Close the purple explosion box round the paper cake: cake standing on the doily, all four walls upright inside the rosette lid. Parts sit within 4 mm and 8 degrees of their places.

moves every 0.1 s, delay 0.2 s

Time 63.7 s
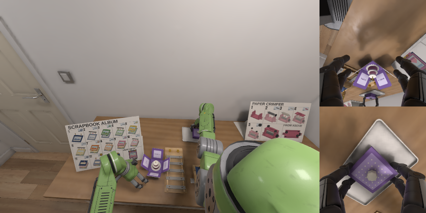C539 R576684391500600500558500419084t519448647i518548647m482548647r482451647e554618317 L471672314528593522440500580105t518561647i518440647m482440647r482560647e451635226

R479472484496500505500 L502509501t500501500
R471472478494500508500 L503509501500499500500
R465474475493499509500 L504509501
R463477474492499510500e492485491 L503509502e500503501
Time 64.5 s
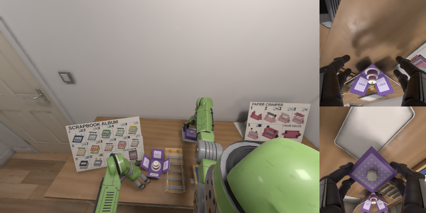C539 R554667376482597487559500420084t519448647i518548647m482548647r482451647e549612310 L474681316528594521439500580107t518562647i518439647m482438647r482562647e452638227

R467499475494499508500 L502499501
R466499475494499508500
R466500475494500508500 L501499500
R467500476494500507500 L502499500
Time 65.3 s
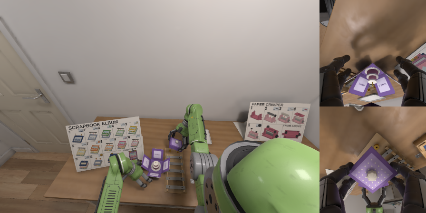C539 R525667356463588471560500420084t519448647i518548647m482548647r482451647e542614297 L475681317528594522439500580107t518562647i518439647m482438647r482562647e452638228

R478499484496499505500 L501499500
R485500489497499503500
R493500494499500502500
R498499497
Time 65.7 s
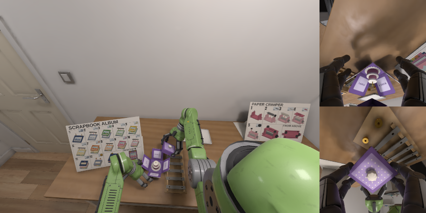C539 R515666348456583466561500421084t519448647i518548647m482548647r482451647e540616292 L476681318528594522439500580107t518562647i518439647m482438647r482562647e452638229

hold
hold
R498505497499500500500e499500500 L501500500t500497500i500503500m500502500r500497500e500501500
R496510495 L503500501t500491500i500509500m500508500r500491500e500501501
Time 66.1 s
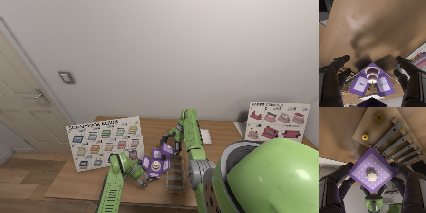C539 R513666347455582466561500421084t519448647i518548647m482548647r482451647e539616291 L476681318528594522439500579107t518562647i518439647m482438647r482562647e452638229

R494511494t499513500i501480498m501480498r501522498 L503499501t500488500i500512500m500511500r500488500e500500502
R494509494i501480498m501480498r501522498 L502499500i500512500m500511500r500488500
R495507495i501480498m501480498r501522498 L502499501t500494500i500512497m500511500r500488498
R495505495501500500500i501480499m501481499r501522499 L503499501t500496500i500512492m500511496r500488493
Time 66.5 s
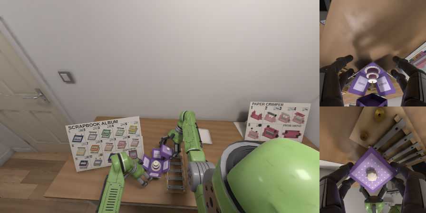C539 R512670345455582465561500421084t519448647i518548647m482548647r482451647e539618290 L477680318528594522439500579088t518552647i518448646m482446647r482552646e452637229

R493499494502500499500i501480499m501481499r501522499 L503499501t500496500i500513487m500511492r500487488
R492495492502500498500i501480499m501481499r501522499 L502498501t500494497i500512487m500512486r500487486
R491493492502500497500i501480499m501481499r501522499 L502498501t500492493i500509491m500512487r500490490
R492493493502500497500i501480498m501480498r501522498 L503498501t500491490i500504496m500509491r500496495
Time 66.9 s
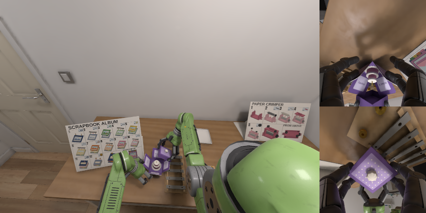C539 R509671343455583466561500421084t519448647i518548647m482548647r482451647e538620288 L478680319528594522439500579066t518546647i518465637m482461642r482536638e453637230

R492494494502500497500i502480498m502480498r502522498 L503499501t500490488i500502499m500504497r500497499
R492495494502500497500i502480498m502480498r502522498 L503499501t500489490m500502499
R493495494502500497500i502480499m502481499r502522499 L503499502t500491498i500508497m500508497r500492497
R493496493502500497500i502480499m502481499r502522498 L503500502t500491502i500518492m500519492r500482492
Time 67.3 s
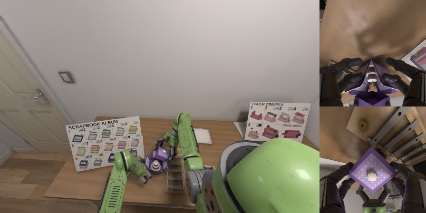C539 R506669341459586469561500421084t519448647i518548647m482548647r482451647e537621284 L480680320528594522439500579047t518534635i518471631m482471631r482529631e453637232

R492496493503500497500i502480499m502481499r502522498 L503500501t500486498i500526486m500526486r500474486
R492497492503499497500i502480498m502480498r502522498 L503500501t500487497i500520490m500520490r500480490
R492497492502500497500t498513500i502480498m502480498r502522498 L503500502t500505499i500487507m500487507r500513507
R492497493502500497500i502480499m502480499r502522499 L504501502t500511499i500478511m500480510r500521510
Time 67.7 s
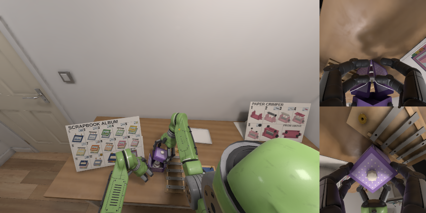C539 R503667339463589472561500421084t519448647i518548647m482548647r482451647e536621281 L481680321528594522439500579013t518520633i518491621m482491621r482509621e453637233

R492497494502500497500i502480499m502480499r502522499 L504501502m500479509r500520509
R492498494502500497500i502480499m502480499r502521499 L504501502m500488503
R493499494502500497500i502480498m502480498r502521498 L503500502
R494499493502500498500i502480498m502480498r502521498 L502498501m500498500
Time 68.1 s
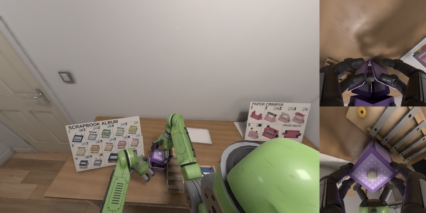C539 R500666336468591475561500421084t518448647i518548647m482548647r482451647e535622278 L483681323528594522439500579038t518528631i518474630m482474630r482526630e454637234

R493499493502500498500i502480499m502480499r502521499 L502497501m500501500
R493499494502500497500i502480499m502480499r502521499 L503498501m500501500
R496500496502500498500i502480499m502480499r502521499 L502499500
R498500498i502480498m502480498r502521498
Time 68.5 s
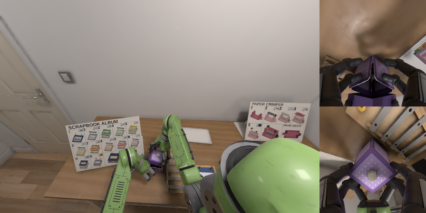C539 R497666334471593478561500421084t518448647i518548647m482548647r482451647e535623275 L484680324528594522439500579040t518528631i518472630m482471631r482528631e454637235

Ri502480498m502480498r502521498
Ri502480499m502480499r502521499
Ri502480499m502480499r502521499
Ri502480499m502480499r502521499
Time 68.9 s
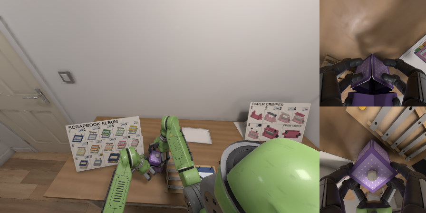C539 R496667334473594479561500421084t518448647i518548647m482548647r482451647e535624274 L484680324528594522439500579040t518528631i518472630m482471631r482528631e454637236

R500499498501500499500i502480499m502480499r502521499
R498501497503500495500i502480498m502480498r502521498
R497503497506500492500i502480498m502480498r502521498
R496503497508500490500i502480499m502480499r502521499
R496503496508500490500i502480499m502480499r502521499
R496503495508500490500i502480499m502480499r502521499
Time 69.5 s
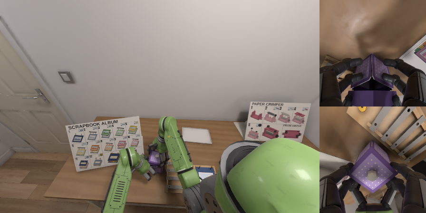C539 R496667333479596483561500421084t518448647i518548646m482548647r482451647e535624273 L484680324528594522439500579040t518528631i518472630m482471631r482528631e454637236

R497502496507500491500i502480499m502480499r502521499
R497502497506500492500i502480498m502480498r502521498 L500500499
R498502497505500492500i502480498m502480498r502521498 L500501499
R499502498504500495500i502480499m502480499r502521499 L499502498
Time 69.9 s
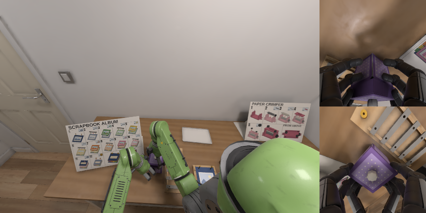C539 R494669332493600495561500421084t518448647i518548647m482548647r482451647e535626270 L484680324528594522439500579040t518528631i518472630m482471631r482528631e454637236

R500503499i502480499m502480499r502521499 L497502497
R500505500i502480499m502480499r502521499 L494502494
R501506500i502480499m502480499r502521499 L491502492
R501506499i502480499m502480499r502521499 L489501491
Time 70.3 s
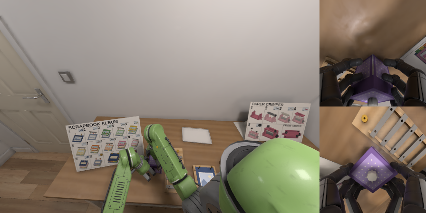C539 R494670332500600500561500421084t518448647i518548646m482548647r482451647e534626269 L484681323528594522439500579040t518528631i518472630m482471631r482528631e454637235

R501506499i502480498m502480498r502521498 L488499490
R500505499i502480498m502480498r502521498 L488496490500499500500
R500503499i502480499m502480499r502521499 L489495491
R500502499i502480499m502480499r502521499 L494496494500500500500
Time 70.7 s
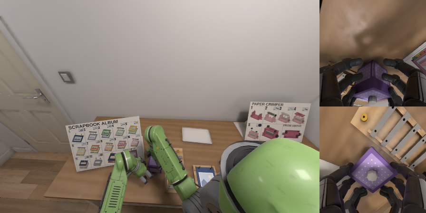C539 R494673332500600500561500421084t518448647i518548646m482548647r482451647e535628269 L479681320528593522439500579040t518528631i518472630m482472631r482528631e453638231

Ri502480499m502480499r502521499
Ri502480499m502480499r502521499
Ri502480499m502480499r502521499
Rt499510500i501485499m501485499r501516499 L500499500t500503500i500497500m500498500r500503500
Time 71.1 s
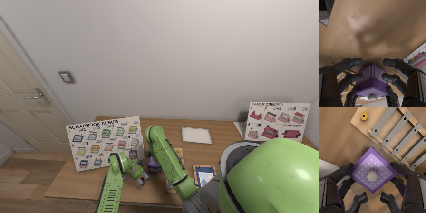C539 R494674333500600500561500421084t518448647i518548646m482548647r482451647e534628269 L476680318528593522439500579040t518528631i518472630m482472631r482528631e452638229

Rt500503500i500495500m500495500r500505500 L499496499t500507504i500491506m500492506r500508506
Rt500499500i500501500m500501500r500499500 L498492498t500510510i500486514m500488512r500512512
Rt500499500i500501500m500501500r500499500 L497487496t500515515i500489513m500489513r500511513
Rt500498500i500501500m500501500r500498500 L495483495i500490510m500490510r500510510
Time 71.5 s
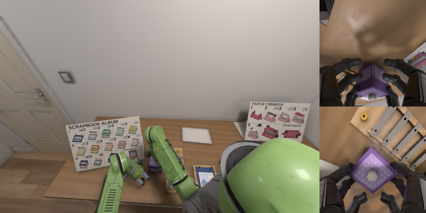C539 R494674333500600500561500421085t519448647i518549646m482549646r482451647e534628269 L476679318528593522439500579046t518531631i518469632m482469632r482531632e452637229

Rt500498500i500501500m500502500r500498500 L495480496r500506505
R500499499t500495500i500505500m500506500r500495500 L495480496t500503502
R500492499t499490499i500512500m500513500r500489500 L495481495t500501500
R501483500t499488500i500517500m500516500r500483500 L496483495
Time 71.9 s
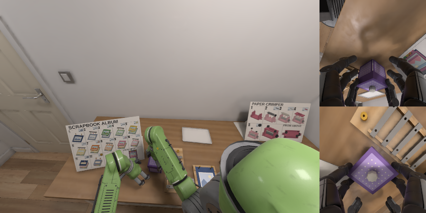C539 R494674332500600500561500421090t519445647i518552646m482551646r482448646e535628269 L474673317528593522439500579075t518546647i518454646m482455646r482545646e452636229

R502475503t500491500i500512500r500488500 L497487497t500499500
R504471508m500506500 L498492498
R508470518m500501500e493485518
R511471526t500501500r500501500e491486522 Le500500500
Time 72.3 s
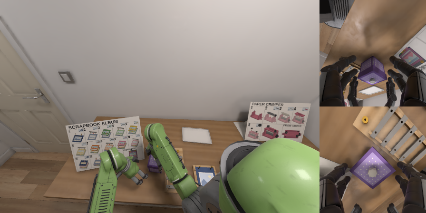C539 R495668333500600500561500421118t518433646i518567646m482566647r482433647e534625270 L472666315528593522439500579077t518546647i518454647m482454646r482546647e452634229

R510477525e493487521 Le500501500
R508484518e495492517
R505491509
hold
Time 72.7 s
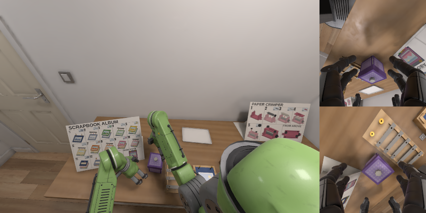C539 R498657342500600500561500421119t519432646i518568646m482567647r482433647e531619277 L472666315528593522439500579076t518546647i518454647m482454646r482546647e452634229

hold
hold
hold
hold
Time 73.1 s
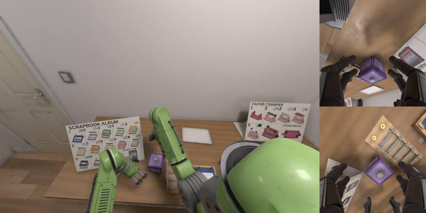C539 R500655345500600500561500421119t519433646i518568646m482567647r482433647e531618279 L472665315528593522439500579076t518546647i518454647m482454646r482546647e452634229

hold
hold
hold
hold
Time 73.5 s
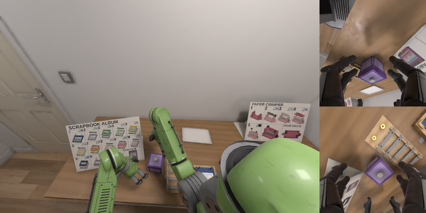C539 R500655345500600500561500421119t519433646i518568646m482567647r482433647e531618279 L472666315528593522439500579076t518546647i518454647m482454646r482546647e452634229

hold
hold
hold
hold
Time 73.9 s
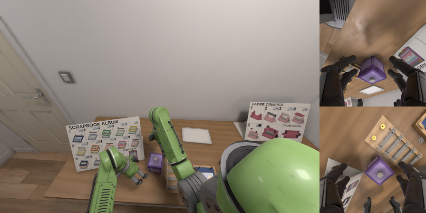C539 R500655345500600500561500421119t519433646i518568646m482567647r482433647e531618279 L472666315528593522439500579076t518546647i518454647m482454646r482546647e452634229

hold
hold
hold
hold
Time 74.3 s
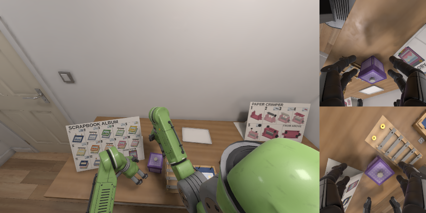C539 R500655345500600500561500421119t519433646i518568646m482567647r482433647e531618279 L472666315528593522439500579076t518546647i518454647m482454646r482546647e452634229

done
